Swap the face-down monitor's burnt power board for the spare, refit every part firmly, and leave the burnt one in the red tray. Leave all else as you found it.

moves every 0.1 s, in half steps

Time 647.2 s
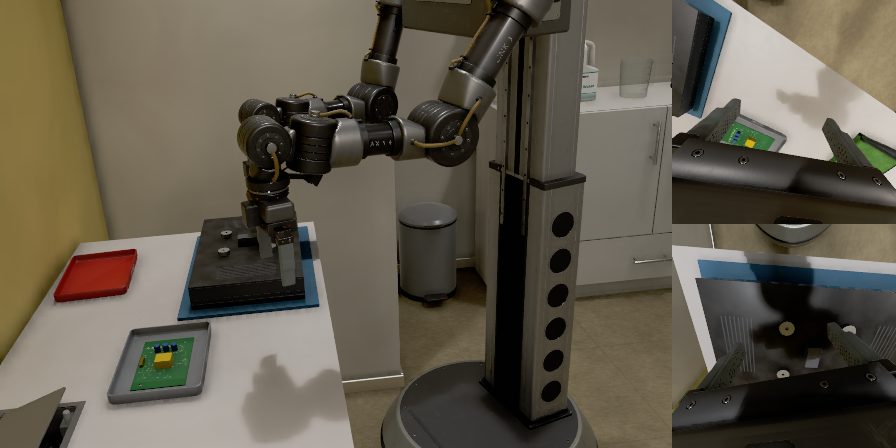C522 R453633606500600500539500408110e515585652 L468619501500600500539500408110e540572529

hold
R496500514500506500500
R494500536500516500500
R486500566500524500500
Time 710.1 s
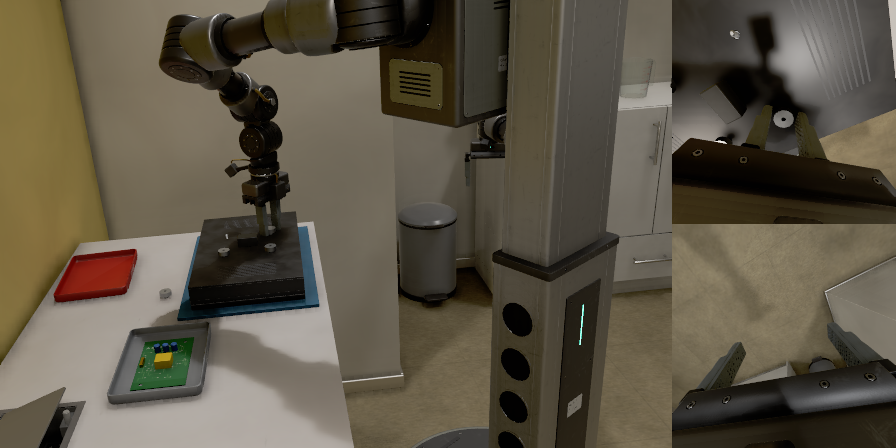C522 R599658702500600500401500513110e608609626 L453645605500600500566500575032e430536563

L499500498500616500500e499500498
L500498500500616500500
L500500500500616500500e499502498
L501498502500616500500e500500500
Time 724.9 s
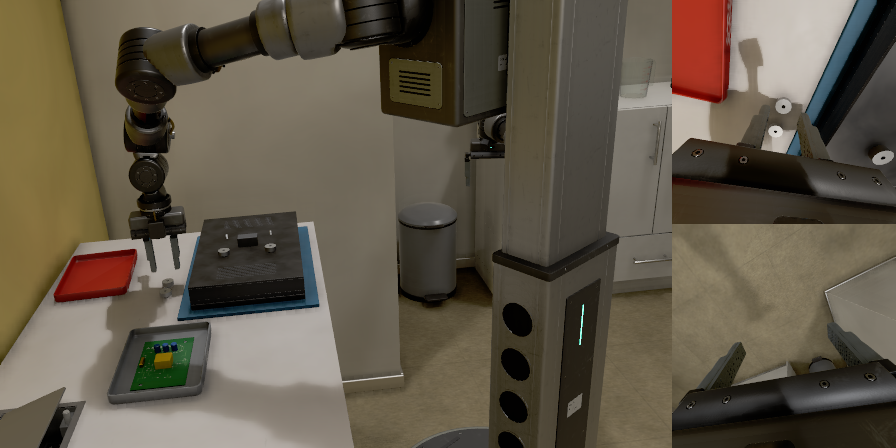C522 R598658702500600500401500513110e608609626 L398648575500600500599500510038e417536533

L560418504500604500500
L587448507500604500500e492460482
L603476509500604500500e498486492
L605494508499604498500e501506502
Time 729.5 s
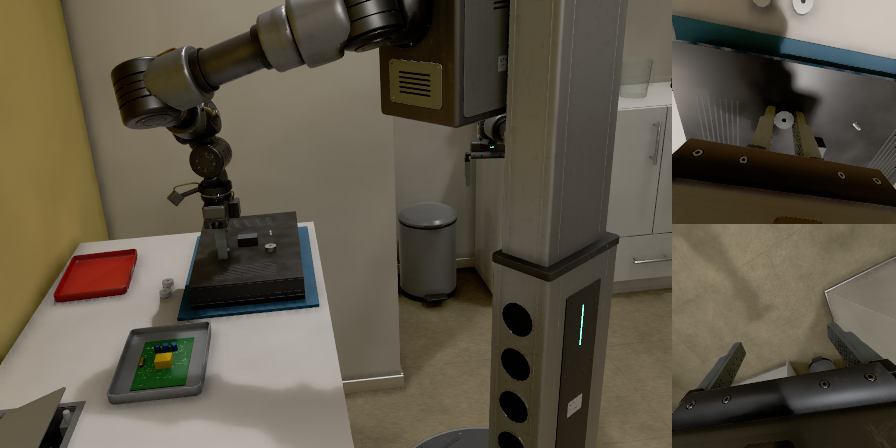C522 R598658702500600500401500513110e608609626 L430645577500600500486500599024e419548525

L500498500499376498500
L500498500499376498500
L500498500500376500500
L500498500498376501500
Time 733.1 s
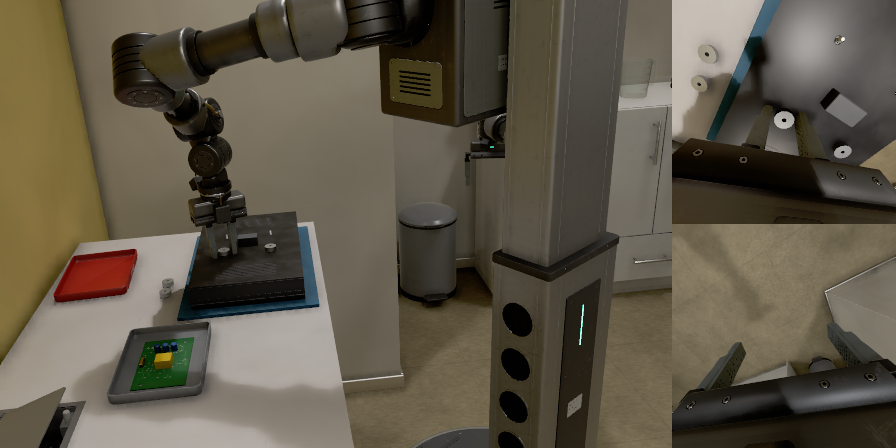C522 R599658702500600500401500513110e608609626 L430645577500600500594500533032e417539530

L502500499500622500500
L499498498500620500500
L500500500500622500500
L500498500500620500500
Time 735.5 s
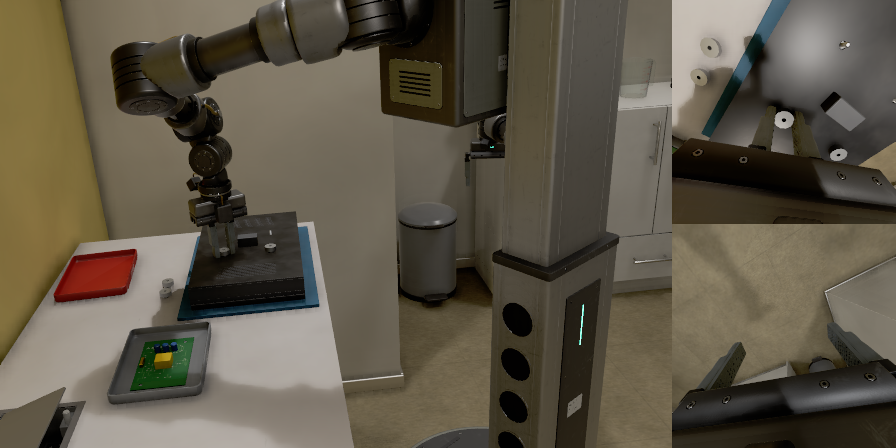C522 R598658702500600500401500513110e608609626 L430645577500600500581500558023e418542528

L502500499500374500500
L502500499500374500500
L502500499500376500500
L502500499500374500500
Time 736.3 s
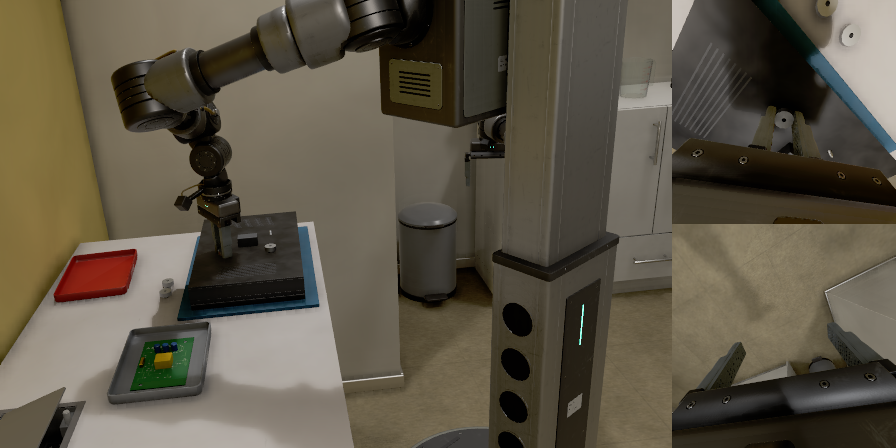C522 R599658702500600500401500513110e608609626 L430645577500600500434500575023e419549524

L500500500500374500500
L500500500500374500500
L500502500500376500500e504512495
L500502500500376500500
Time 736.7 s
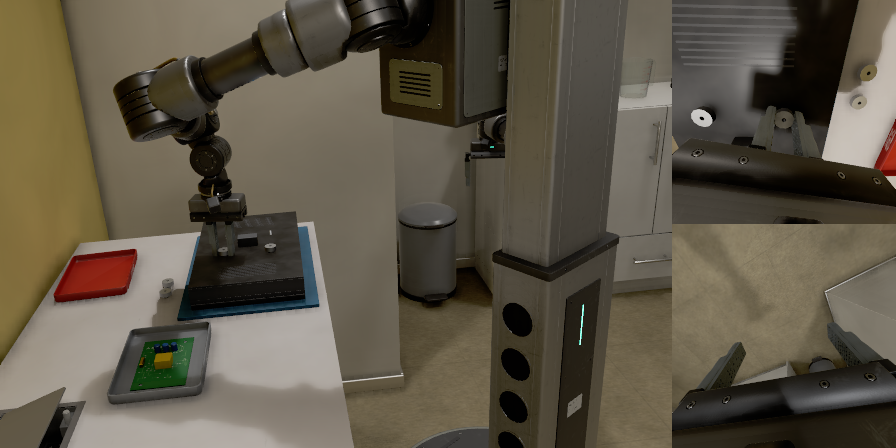C522 R599658702500600500401500513110e608609626 L430645577500600500400500501023e420552523

L500502500500376500500e500500500
L500502500500374500500
L500502500500400500500
L500502500500444500500
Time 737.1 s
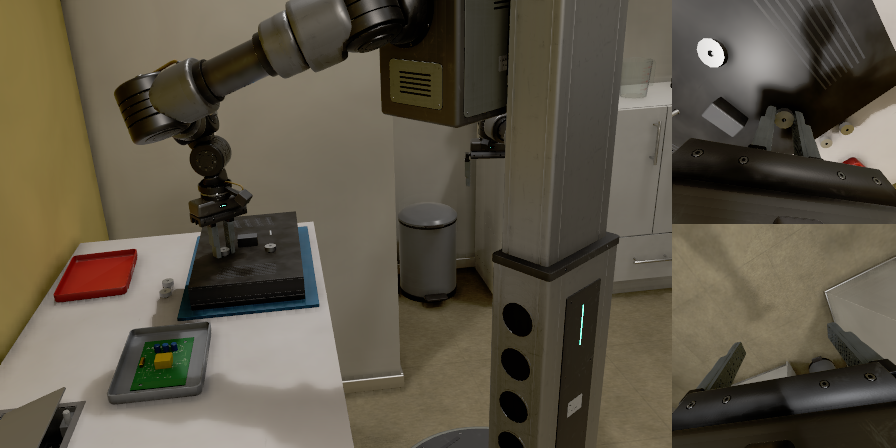C522 R599658702500600500401500513110e608609626 L430645577500600500425500434023e420553522

hold
hold
hold
L500502500500522500509e497490502
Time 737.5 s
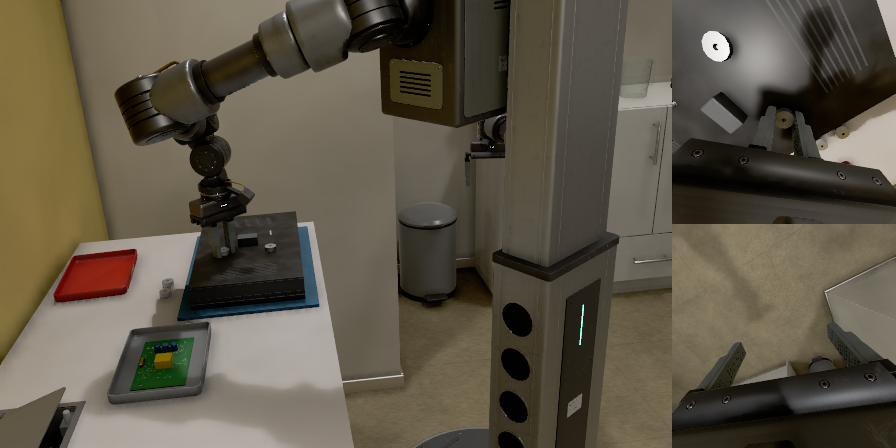C522 R599658702500600500401500513110e608609626 L430645577500600500427500431023e421554522

L500502500500548500500
L500502500500580500500
L500502500500602500500
L500498500502614499500
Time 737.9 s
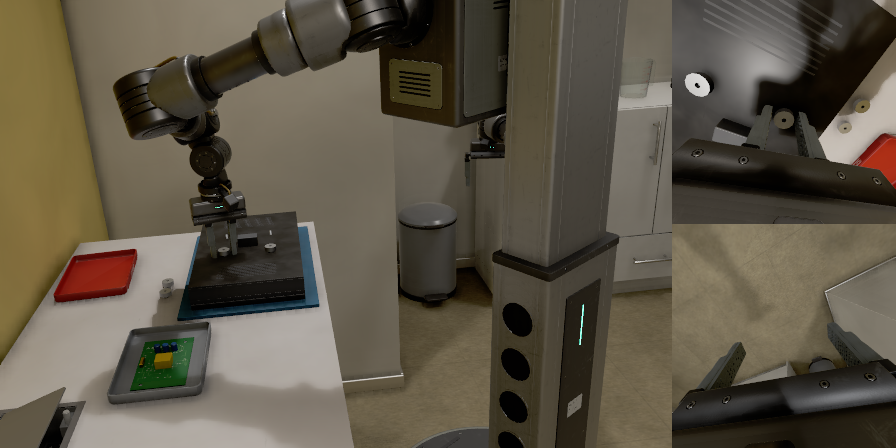C522 R598658702500600500401500513110e608609626 L430645577500600500402500479032e420552523

L500498500500616500500
L500498500500616500500e494480510
L501500502500614500500
L500500500500616500500
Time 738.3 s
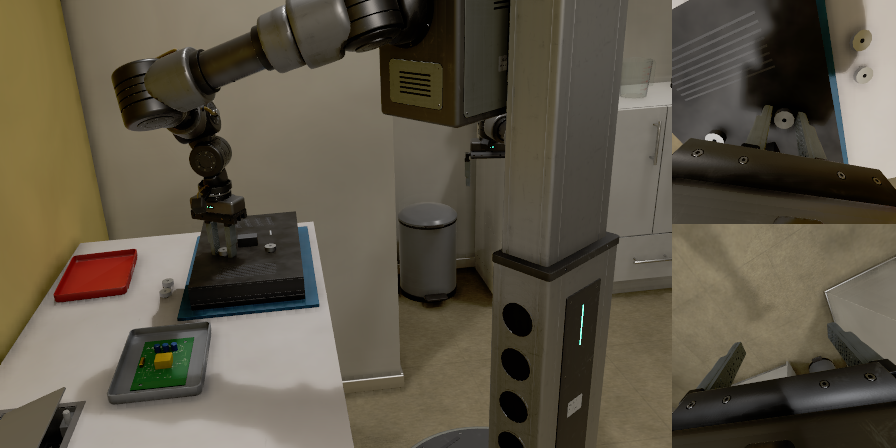C522 R599658702500600500401500513110e608609626 L430645577500600500415500553032e419548524

L500500500500616500500
L499500498500616500500
L500500500502616499500e495478512
L500500500502616499500
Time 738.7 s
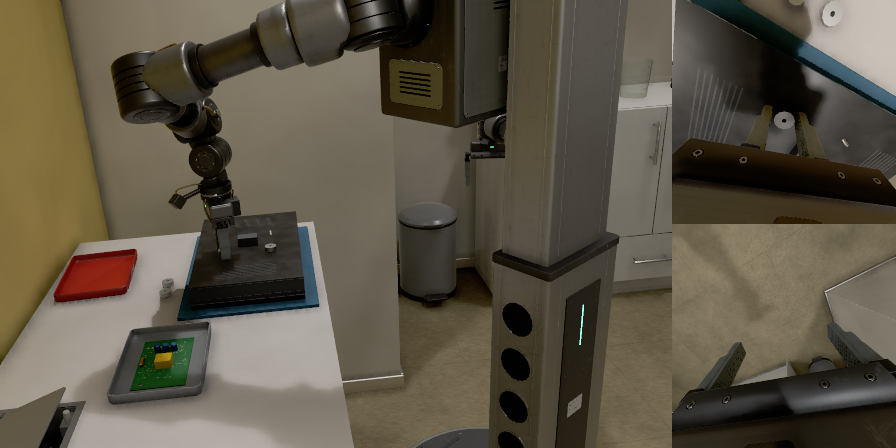C522 R599658702500600500401500513110e608609626 L430645577500600500477500597032e418546526

L500498500500616500500
L502498499500616500500
L502500499500616500500
L500500500500616500500
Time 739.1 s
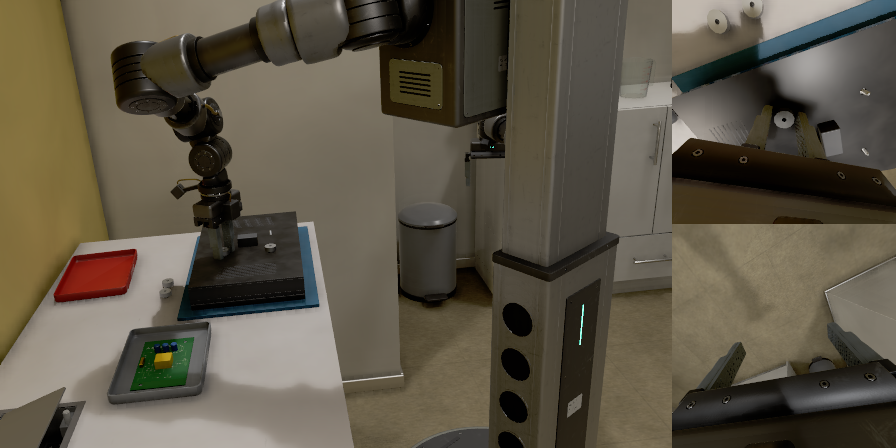C522 R599658702500600500401500513110e608609626 L430645577500600500552500586032e418542528

L500500500500616500500
L500500500500616500500e497478511
L500500500502616499500
L500500500502616499500
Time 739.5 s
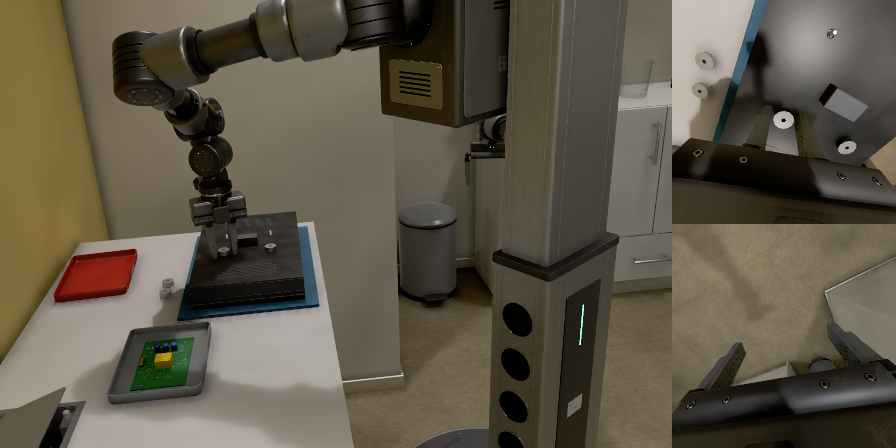C522 R599658702500600500401500513110e608609626 L430645577500600500597500525032e417539530

L500498500500614500500
L500498500500616500500e500474519
L500498500500616500500
L500500500500616500500e499492503
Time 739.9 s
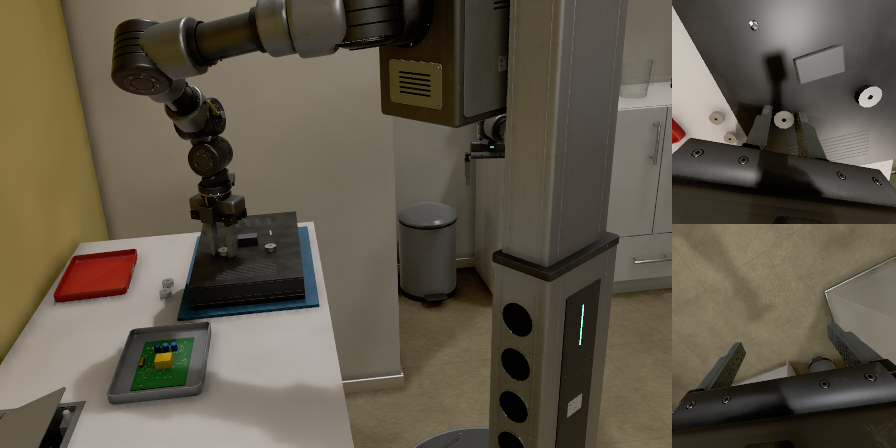C522 R599658702500600500401500513110e608609626 L430645577500600500587500451032e417534533

L500500500500616500500
L499500498500616500500
L500500500500608500500
L500500500500574500500
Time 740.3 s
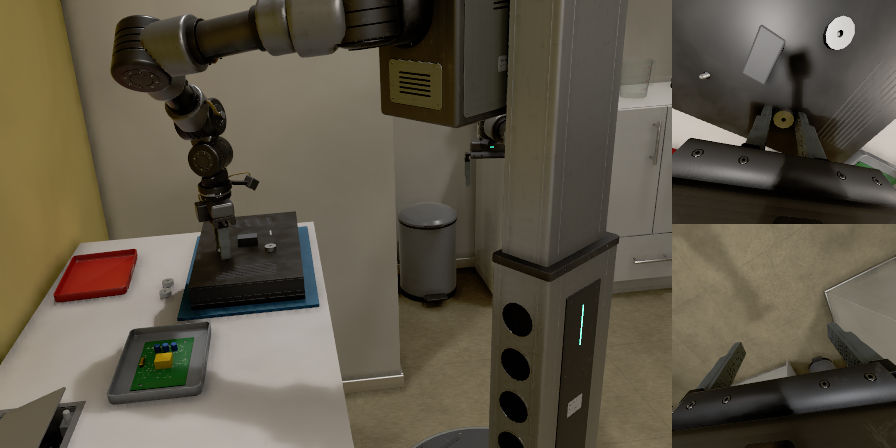C522 R598658702500600500401500513110e608609626 L430645577500600500531500405032e417533535

hold
hold
hold
L500500500500478500488
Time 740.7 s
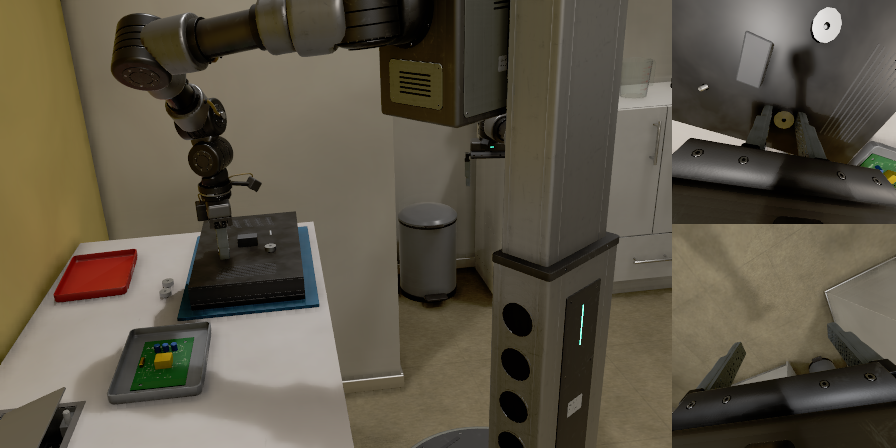C522 R599658702500600500401500513110e608609626 L430645577500600500525500403032e417532535

L500500500500452500500
L502500499500416500500
L500500500500392500500
L500500500500378500500
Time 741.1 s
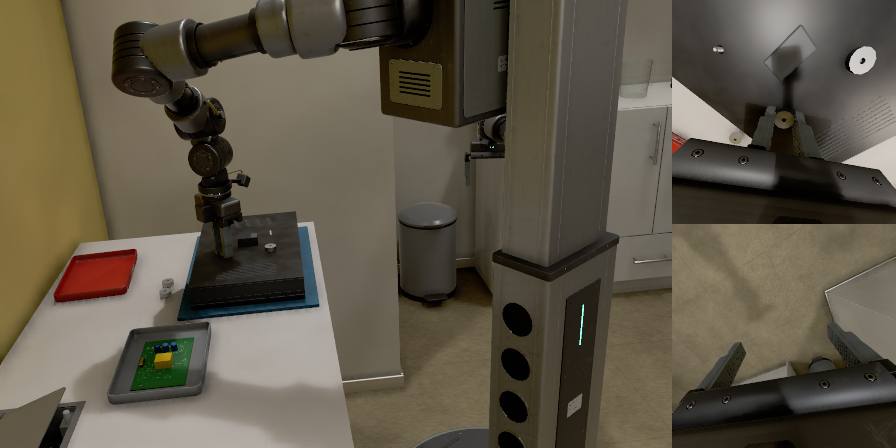C522 R598658702500600500401500513110e608609626 L430645577500600500574500432024e417535533

L500500500500376500500e500518484
L500500500500374500500
L500500500500374500500
L500500500500376500500
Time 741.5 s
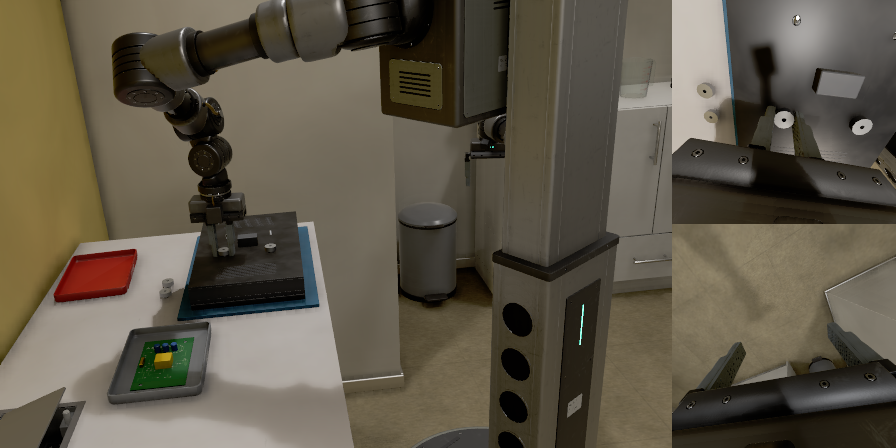C522 R599658702500600500401500513110e608609626 L430645577500600500600500509024e417539530

L500500500500376500500e502516487
L500500500500374500500
L500500500500374500500
L500500500500374500500
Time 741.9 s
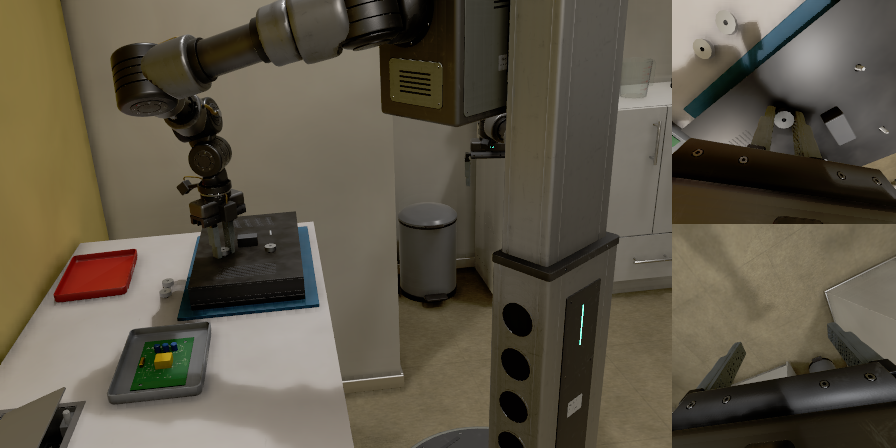C522 R599658702500600500401500513110e608609626 L430645577501600500560500580024e418543527

L500500500500376500500
L500500500500376500500e502514492
L500500500500374500500
L500500500498374501500
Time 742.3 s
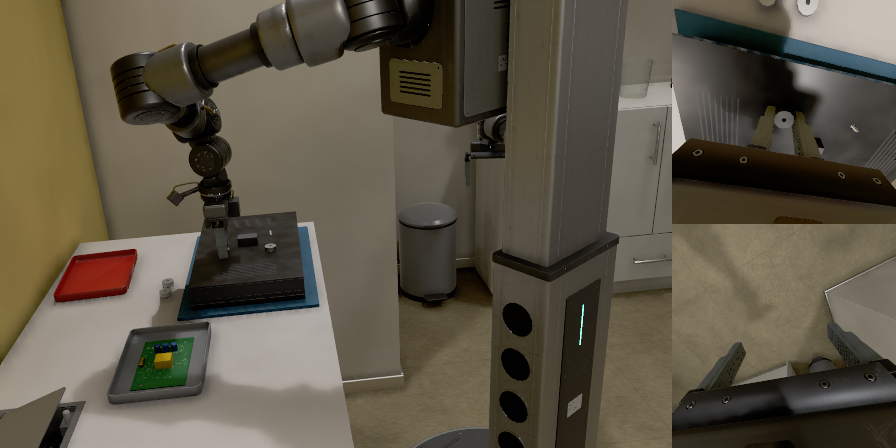C522 R599658702500600500401500513110e608609626 L430645577500600500481500598024e418546525

L500500500500374500500
L500500500500376500500
L500500500500376500500
L500500500500374500500e503512494
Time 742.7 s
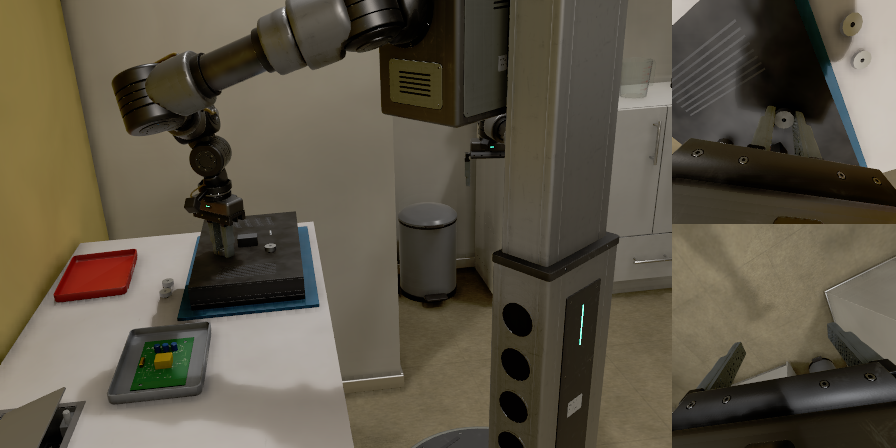C522 R599658702500600500401500513110e608609626 L430645577500600500414500552024e419550523

L500498500500376500500
L500498500500374500500
L500498500500374500500
L500498500500374500500e500500500
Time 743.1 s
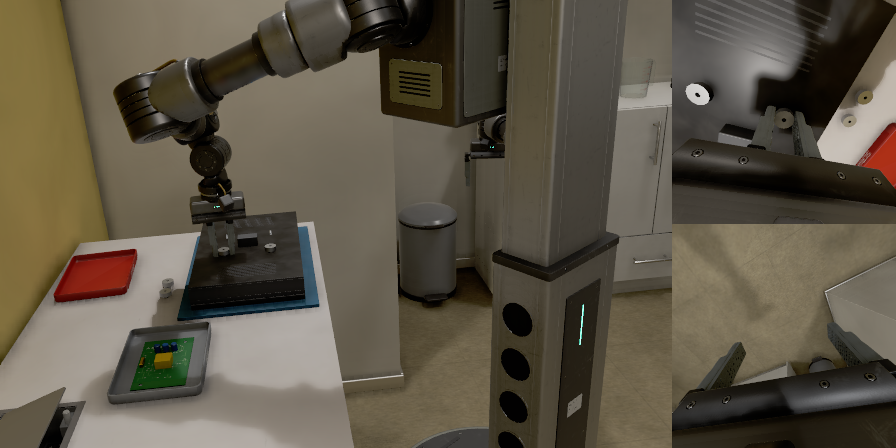C522 R598658702500600500401500513110e608609626 L430645577500600500404500471024e420553522

L500498500500382500500
L500498500500422500500
L500498500500464500500
hold
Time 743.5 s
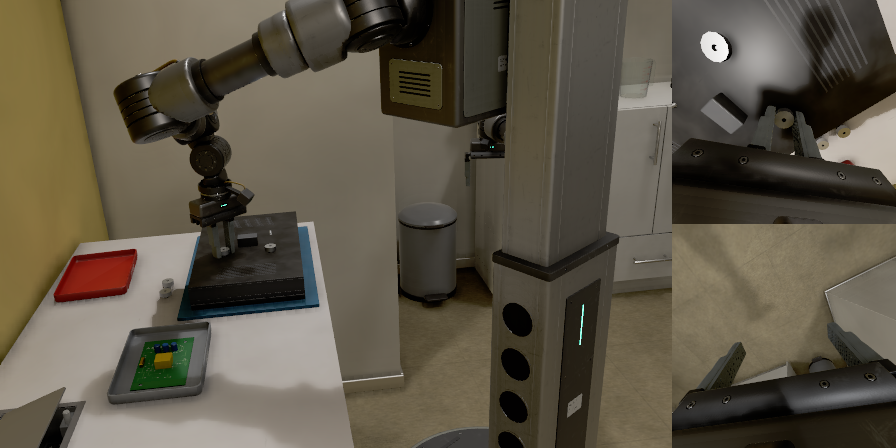C522 R598658702500600500401500513110e608609626 L430645577500600500427500432024e420553522

hold
hold
L502498499500524500510
L502498499500548500508e497490502
L502498499500580500500
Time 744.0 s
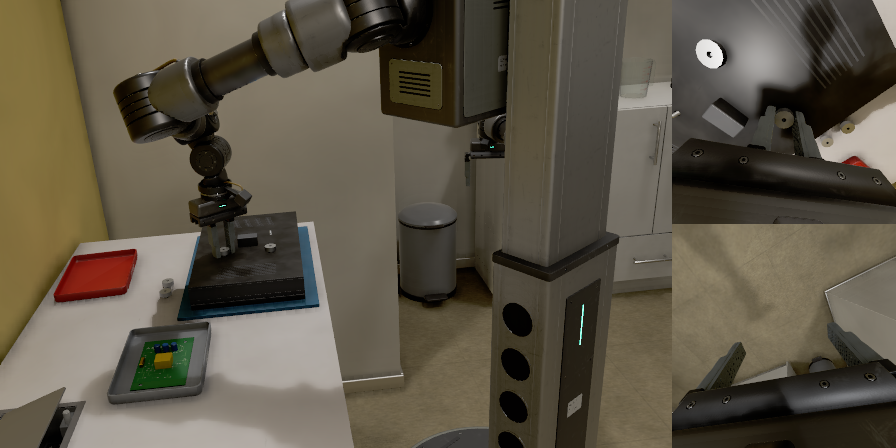C522 R598658702500600500401500513110e608609626 L430645577500600500418500443025e420553522

L500498500500600500500
L500500500500612500500e495482508
L500502500500616500500
L500500500500616500500
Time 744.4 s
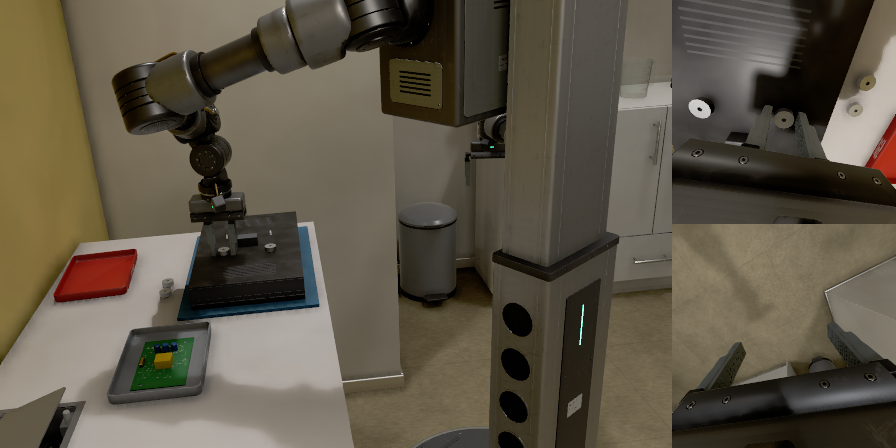C522 R599658702500600500401500513110e608609626 L430645577500600500400500509032e419549524

L502500499499616498500
L500498500500616500500e494480510
L500500500500616500500
L499500498500616500500
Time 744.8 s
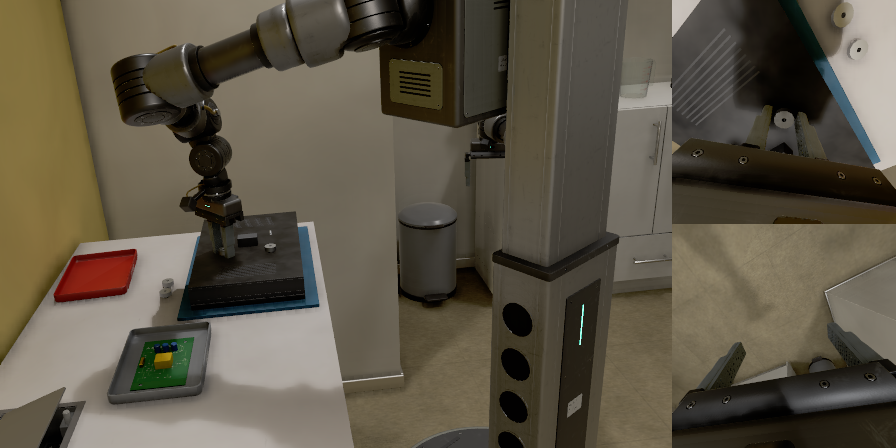C522 R598658702500600500401500513110e608609626 L430645577500600500435500576032e418546525

L500500500500616500500
L500500500500616500500
L500500500500616500500e496478509
L500498500500614500500
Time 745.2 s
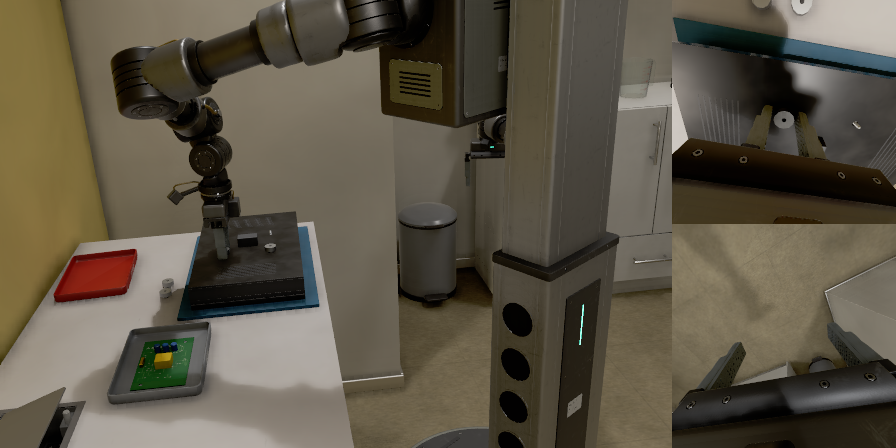C522 R599658702500600500401500513110e608609626 L430645577500600500507500600032e418543527

L500498500502616499500
L500500500500616500500
L499500498500616500500
L501500502500616500500e498478517
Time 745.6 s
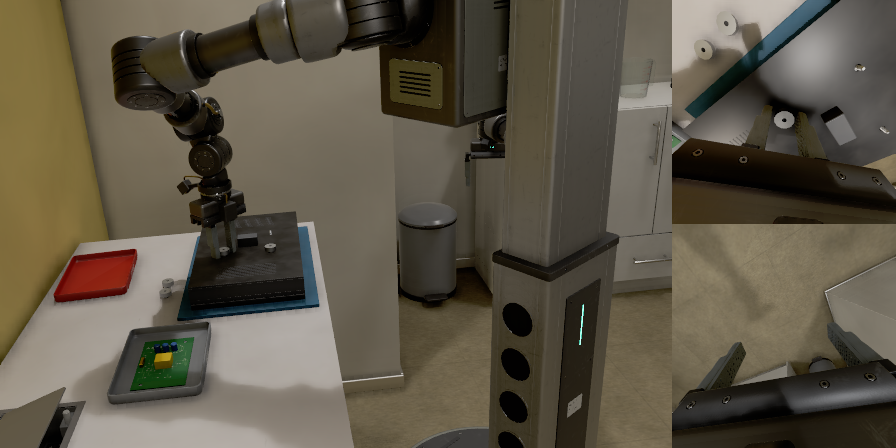C522 R599658702500600500401500513110e608609626 L430645577500600500575500566032e417540529

L502500499500614500500
L500498500500616500500
L500498500500616500500
L500500500502616499500
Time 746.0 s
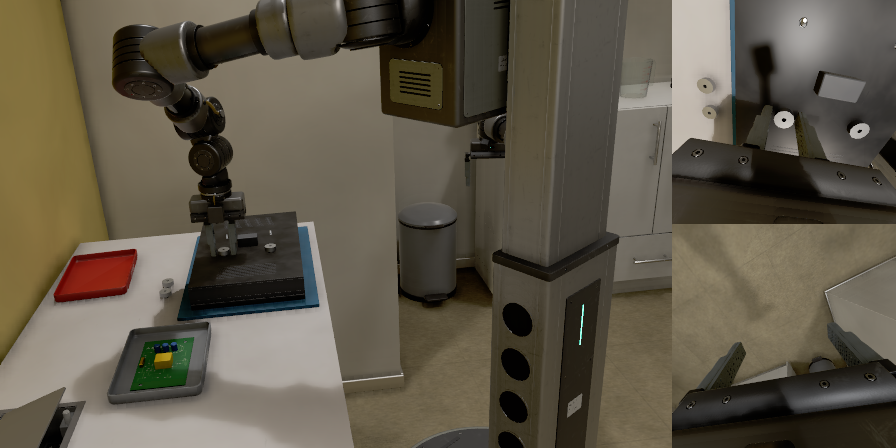C522 R599658702500600500401500513110e608609626 L430645577500600500600500495032e417536532

L502500499500616500500
L500500500500616500500e499492503
L500500500500616500500
L499500498500614500500e500502496
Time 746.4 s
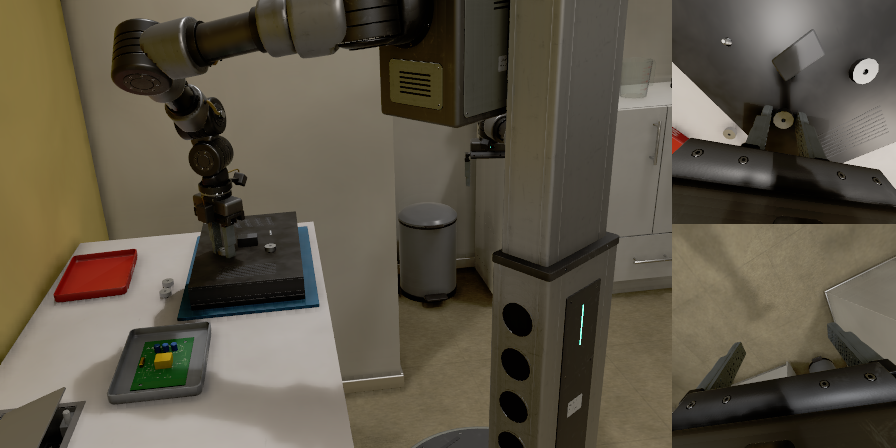C522 R599658702500600500401500513110e608609626 L430645577500600500568500427032e417534533

L500498500500608500500
L499500498500572500500
L498500501500534500500
L500500500
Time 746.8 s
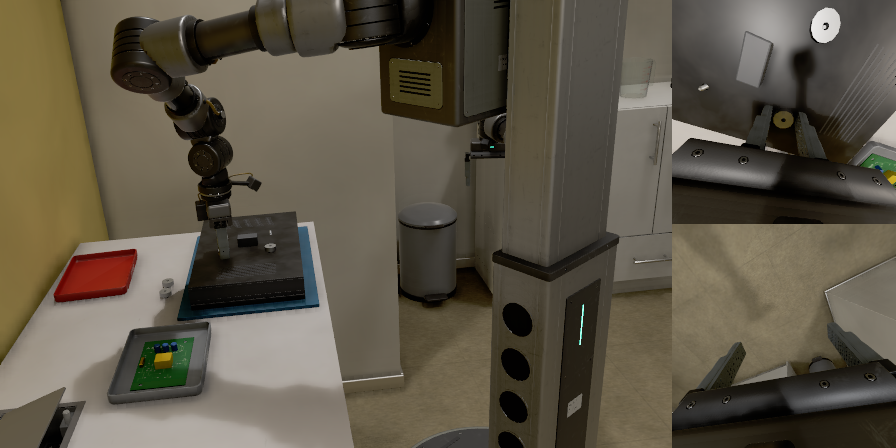C522 R599658702500600500401500513110e608609626 L430645577500600500523500403032e417534534

hold
hold
L500500500500476500488
L500500500500452500500
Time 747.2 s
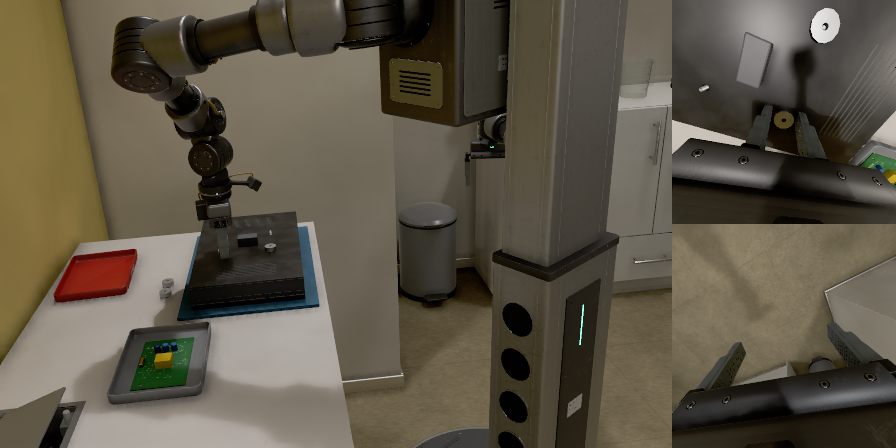C522 R599658702500600500401500513110e608609626 L430645577500600500527500404032e417534534

L499500498500420500500
L500500500500398500500
L500500500500384500500
L500500500500382500500
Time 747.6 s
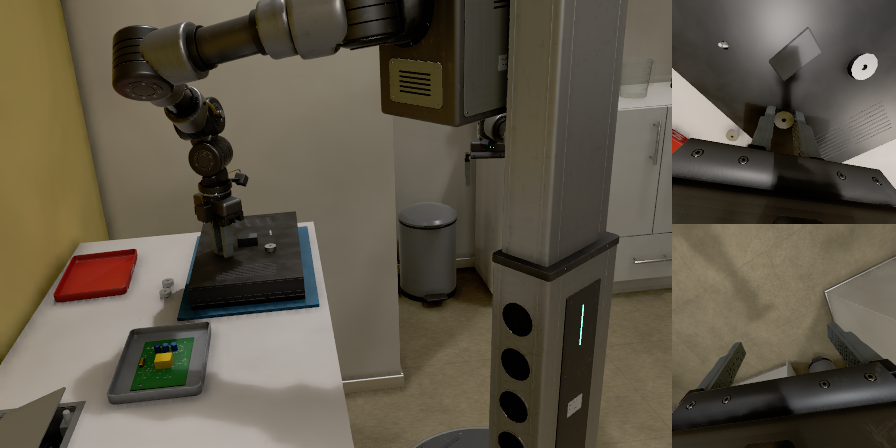C522 R599658702500600500401500513110e608609626 L430645577500600500578500437024e417537531

L500500500500382500500
L500500500500382500500
L500500500500382500500e500512488
L500500500500382500500
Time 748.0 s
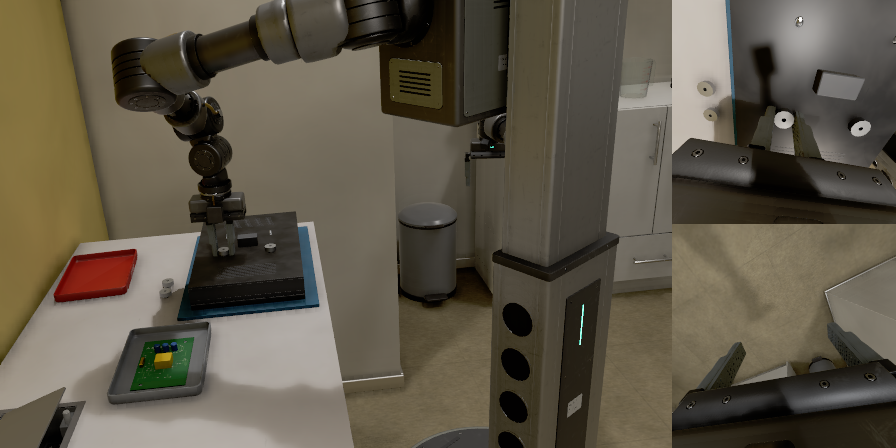C522 R599658702500600500401500513110e608609626 L430645577500600500599500511024e418541528

L500500500500382500500
L500500500500382500500
L502498499500382500500
L502498499500382500500
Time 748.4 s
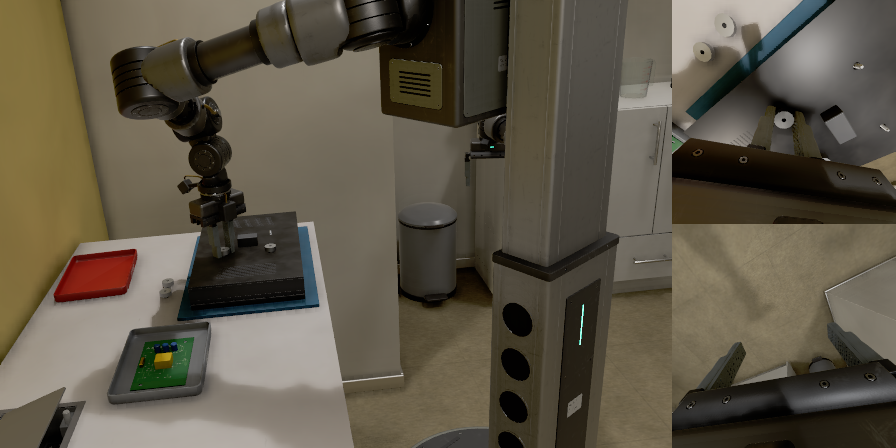C522 R598658702500600500401500513110e608609626 L430645577500600500563500578024e418544526

L502498499500380500500
L502498499500382500500e503512494
L502498499500382500500
L500498500500382500500
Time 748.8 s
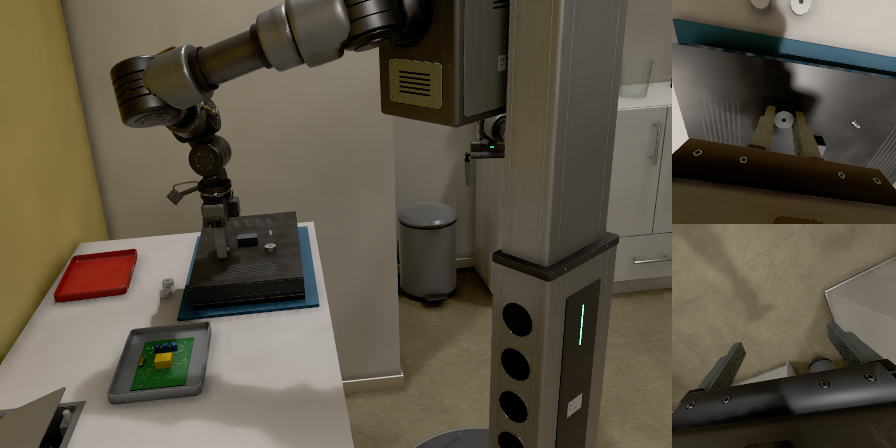C522 R599658702500600500401500513110e608609626 L430645577500600500488500599024e419547524

L500498500500382500500
L500498500500382500500
L500498500500382500500
L500498500500382500500e503512498
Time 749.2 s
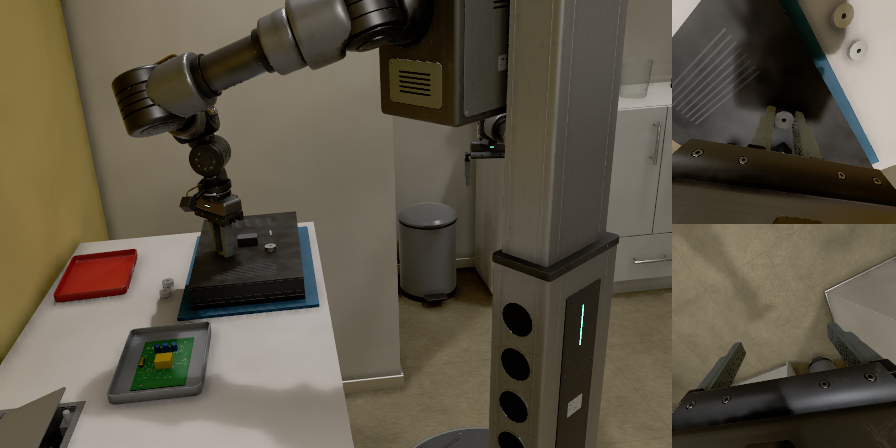C522 R598658702500600500401500513110e608609626 L430645577500600500421500561024e420551523

L502500499500382500500
L502500499500382500500e500502500
L502500499499382498500e499498503
L500498500499390498500
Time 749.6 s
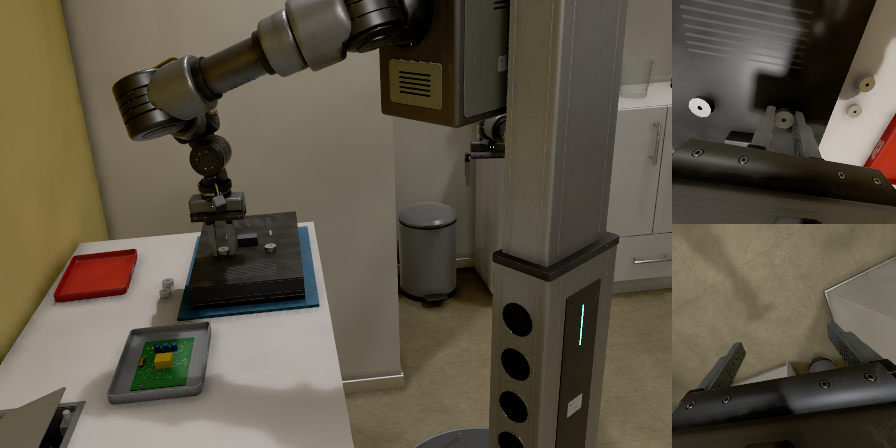C522 R598658702500600500401500513110e608609626 L430645577500600500401500488024e420552522

L500498500500424500500
L500496500
L500494500500494500500
L500496500
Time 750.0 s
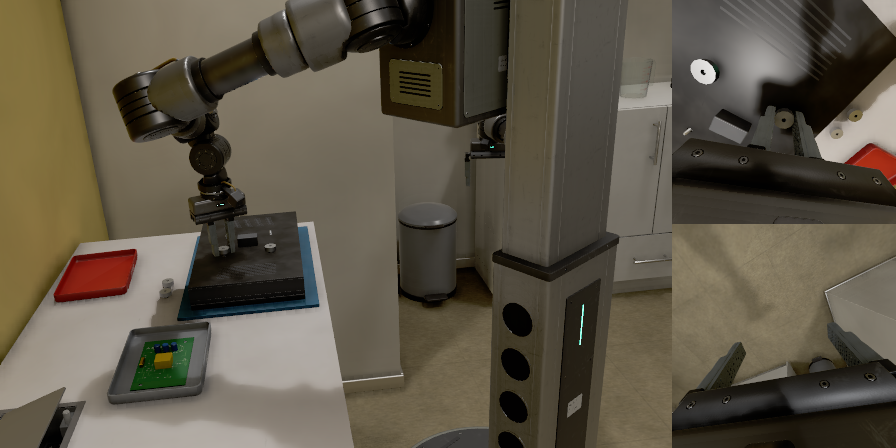C522 R599658702500600500401500513110e608609626 L430644577500600500410500456024e420552522

hold
hold
L494478501500522500500e489468502
L479458501500548500500e484450505
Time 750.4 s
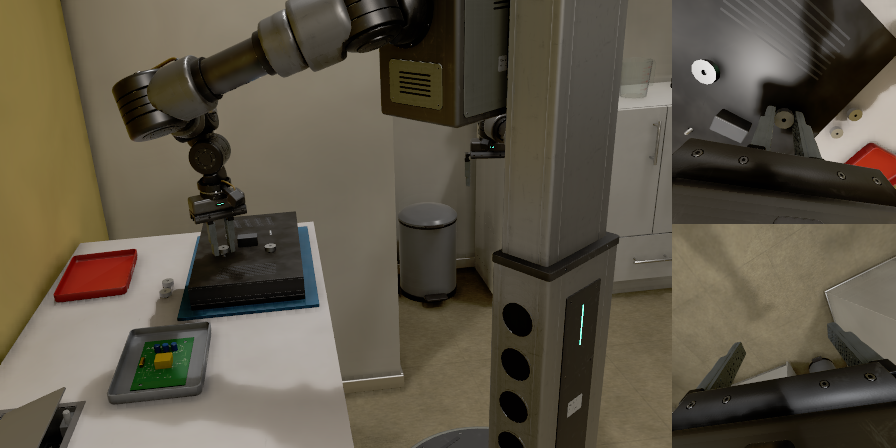C522 R598658702500600500401500513110e608609626 L430643577500600500409500459024e420551522

L444454503500578500500e483442503
L411470503500596500500e488456503
L388486508500606500500e493464511
L381496507500610500500e496472525
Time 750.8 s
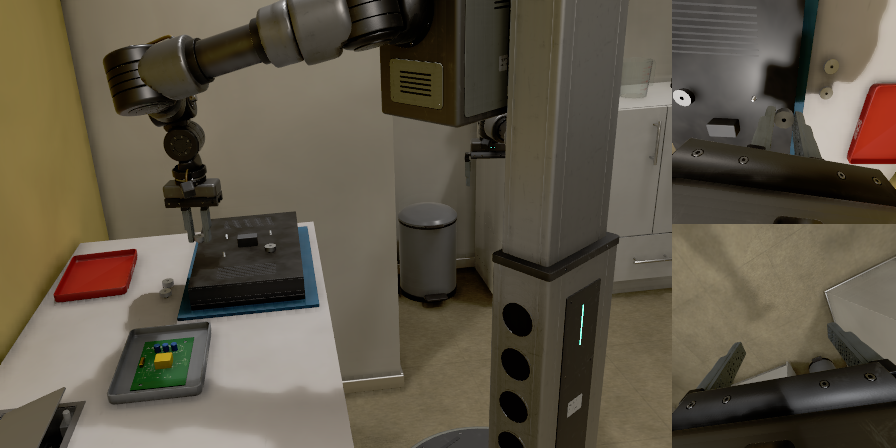C522 R599658702500600500401500513110e608609626 L415636578501600500401501517024e417541523

L381502507501610502500e499476538
L385510505501610502500
L399538506501612502500
L421568505501612502500
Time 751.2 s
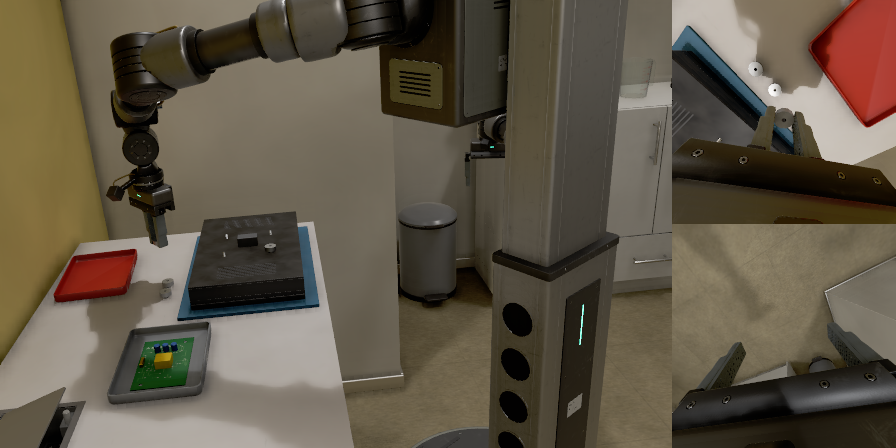C522 R599658702500600500401500513110e608609626 L393639579501600500438501578024e418539533

L454588504501612502500
L480590502502608503500
L498574501501596502500
L503556498501578502500
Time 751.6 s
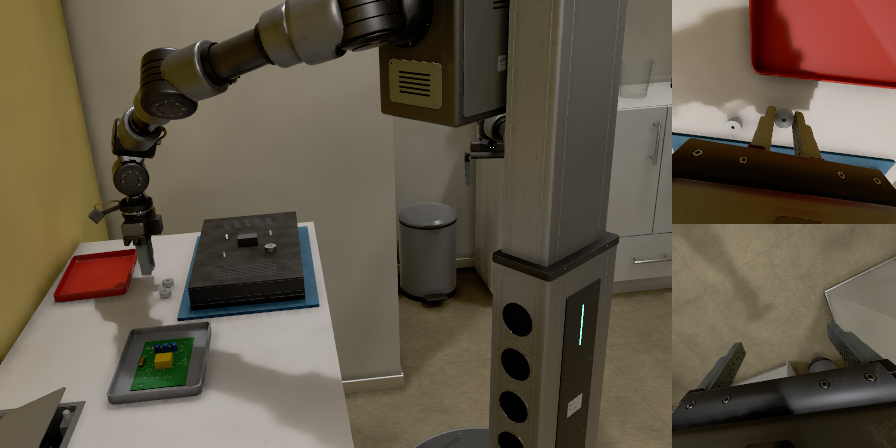C522 R598658702500600500401500513110e608609626 L387655579501600500504500600024e424548544

L504536500501548502500
L502526499
hold
hold
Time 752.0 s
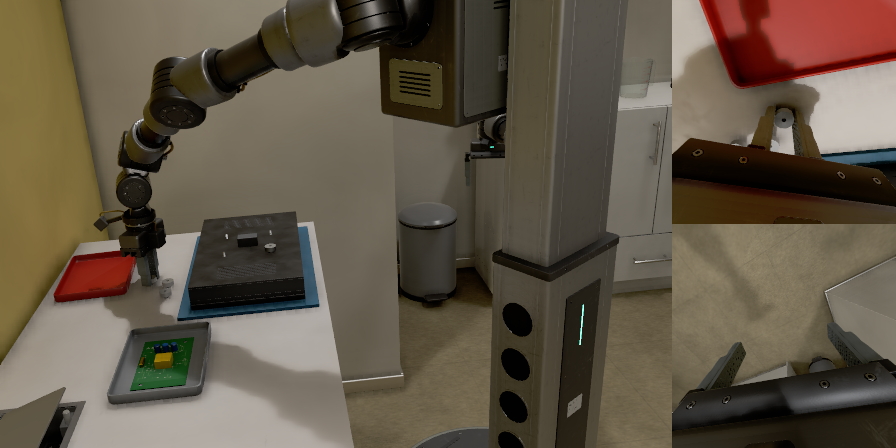C522 R599658702500600500401500513110e608609626 L387660579500600500525500597024e427552547

hold
L502500499500500500514
hold
hold
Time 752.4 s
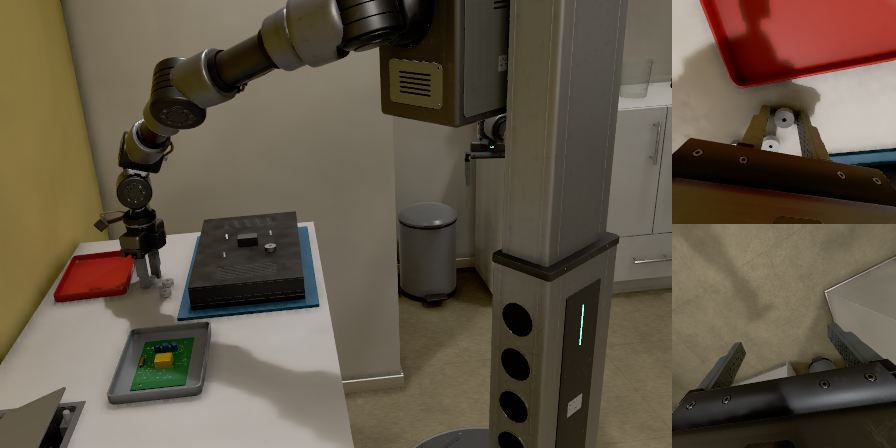C522 R599658702500600500401500513110e608609626 L388660579500600500525500597038e427552547

hold
L500496500500502500500
L500476500500512500500
L500452500500528500500
L502422499500558500500
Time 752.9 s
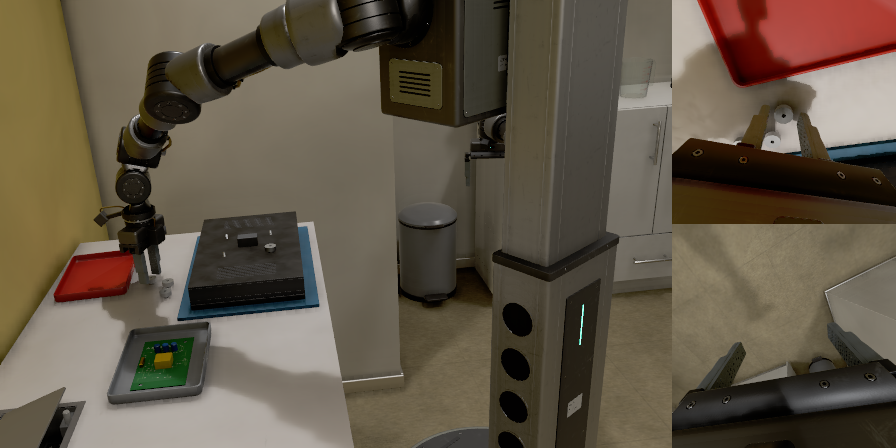C522 R598658702500600500401500513110e608609626 L387656579500600500532500595038e424548545

L511404498499586498500e463416461
L535404500499602498500e466416455
L566420501499606498500
L592452499500606500500e480446458
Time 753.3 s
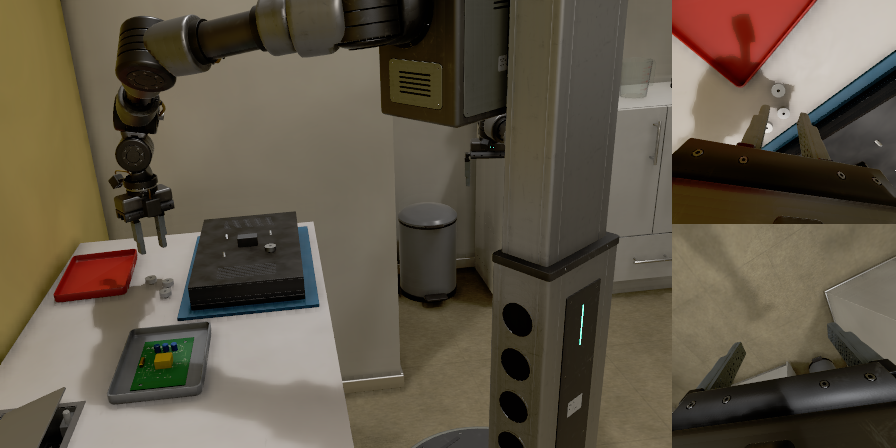C522 R598658702500600500401500513110e608609626 L393639579500600500581500558038e418532536

L608478499500606500500e489468469
L617496498499606498500e495488484
L618498500499608498500e499494494
L618500500499606498500e501500506
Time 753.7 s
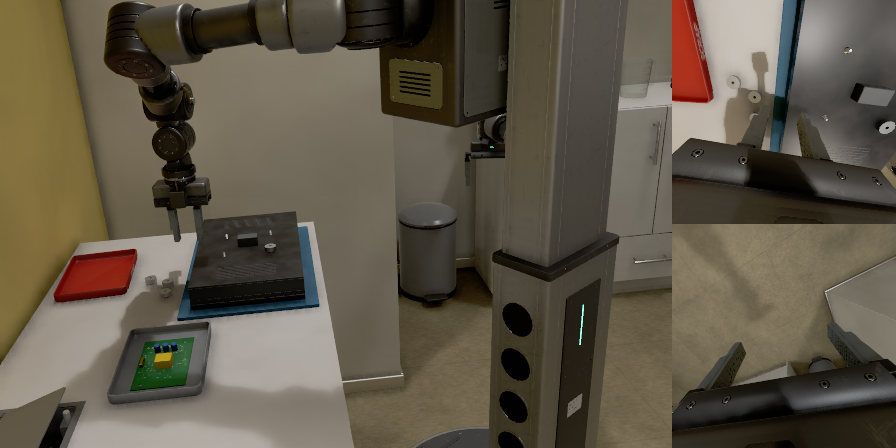C522 R599658702500600500401500513110e608609626 L415636579500600500600500491038e416527532

L618500500499606498500e504504514
L618500500499606498500e507512524
L616500499499606498500
L609500501501606497500
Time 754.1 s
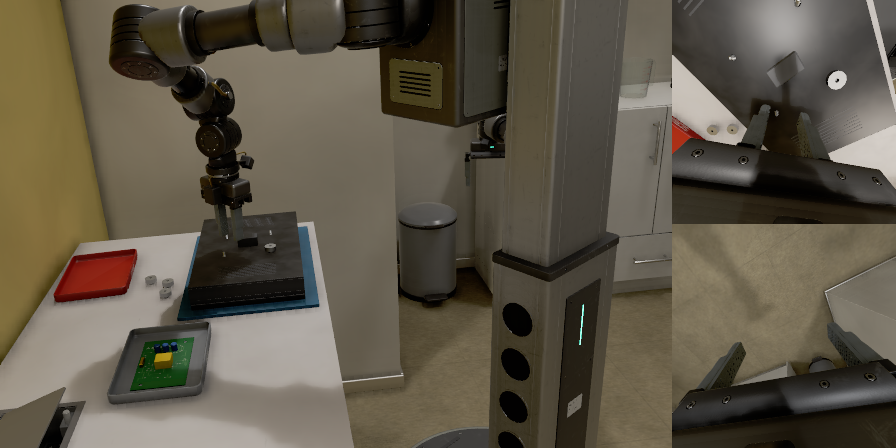C522 R599658702500600500401500513110e608609626 L437636579500600500569500427038e417529536

L597500499499606498500
L579500500500606500500
L558500500500598500500
L532500500499566498500
